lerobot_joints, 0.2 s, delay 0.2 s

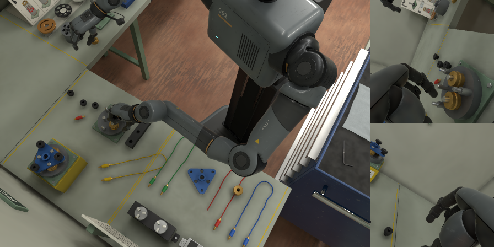R joints -31 40 32 112 -116 40 160, 449 -485 1074, 37 -10 -93, 93 -5 37, 23, tips 16 19 124, 26 74 125, 6 44 75, -13 40 66. L joints 48 21 -82 90 8 -37 20, 517 -172 959, 48 -4 -87, -18 97 -14, 30, tips 16 -15 123, 26 -77 125, 6 -44 72, -13 -41 64. Torso joints 816. Camera 597 357 2023, -24 -32 -92, -78 62 -1
{"right_j1.pos": -31.5, "right_j2.pos": 39.9, "right_j3.pos": 32.4, "right_j4.pos": 111.6, "right_j5.pos": -116.3, "right_j6.pos": 39.9, "right_j7.pos": 159.8, "right_grip.pos": 24, "right_thumb_x.pos": 16.5, "right_thumb_y.pos": 19.1, "right_thumb_z.pos": 123.5, "right_index_x.pos": 26.0, "right_index_y.pos": 74.0, "right_index_z.pos": 125.2, "right_middle_x.pos": 5.6, "right_middle_y.pos": 43.9, "right_middle_z.pos": 74.6, "right_ring_x.pos": -13.1, "right_ring_y.pos": 40.4, "right_ring_z.pos": 66.4, "left_j1.pos": 48.0, "left_j2.pos": 20.6, "left_j3.pos": -82.0, "left_j4.pos": 90.0, "left_j5.pos": 7.9, "left_j6.pos": -36.5, "left_j7.pos": 20.3, "left_grip.pos": 31, "left_thumb_x.pos": 16.3, "left_thumb_y.pos": -14.6, "left_thumb_z.pos": 123.3, "left_index_x.pos": 26.3, "left_index_y.pos": -77.5, "left_index_z.pos": 124.9, "left_middle_x.pos": 5.6, "left_middle_y.pos": -44.1, "left_middle_z.pos": 72.1, "left_ring_x.pos": -13.2, "left_ring_y.pos": -40.7, "left_ring_z.pos": 64.2, "t1.pos": 816.0}

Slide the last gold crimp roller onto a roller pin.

{"right_j1.pos": -31.5, "right_j2.pos": 40.0, "right_j3.pos": 32.5, "right_j4.pos": 111.7, "right_j5.pos": -116.3, "right_j6.pos": 40.0, "right_j7.pos": 159.9, "right_grip.pos": 25, "right_thumb_x.pos": 16.6, "right_thumb_y.pos": 19.2, "right_thumb_z.pos": 123.5, "right_index_x.pos": 25.6, "right_index_y.pos": 74.1, "right_index_z.pos": 125.1, "right_middle_x.pos": 5.6, "right_middle_y.pos": 44.1, "right_middle_z.pos": 74.4, "right_ring_x.pos": -13.3, "right_ring_y.pos": 40.2, "right_ring_z.pos": 65.9, "left_j1.pos": 40.2, "left_j2.pos": 37.9, "left_j3.pos": -80.8, "left_j4.pos": 109.6, "left_j5.pos": 3.3, "left_j6.pos": -40.2, "left_j7.pos": 24.3, "left_grip.pos": 32, "left_thumb_x.pos": 16.4, "left_thumb_y.pos": -14.3, "left_thumb_z.pos": 123.3, "left_index_x.pos": 25.8, "left_index_y.pos": -77.7, "left_index_z.pos": 124.9, "left_middle_x.pos": 5.6, "left_middle_y.pos": -43.3, "left_middle_z.pos": 74.3, "left_ring_x.pos": -13.3, "left_ring_y.pos": -40.5, "left_ring_z.pos": 65.6, "t1.pos": 815.6}
